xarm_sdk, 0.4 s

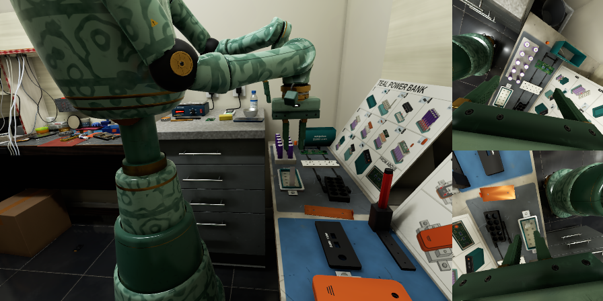R 420 -59 135, 0 1 -100, -99 15 0, 26. L 461 213 227, 14 1 -99, 98 12 14, 110. Base. Camera 250 -647 338, -1 94 -33, 100 -1 -6
right.set_servo_cartesian([419.7, -58.6, 134.9, -179.8, 0.4, -98.5])
right.set_gripper_position(201)
left.set_servo_cartesian([460.8, 213.4, 227.3, 172.1, 0.6, 97.0])
left.set_gripper_position(850)
base.move(0.0, 0.0, 0.0)

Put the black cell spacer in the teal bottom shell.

right.set_servo_cartesian([419.7, -58.8, 135.2, -179.7, 0.5, -98.5])
left.set_servo_cartesian([412.7, 242.6, 182.7, 179.2, -0.2, 83.0])
base.move(0.2, 0.1, 0.0)
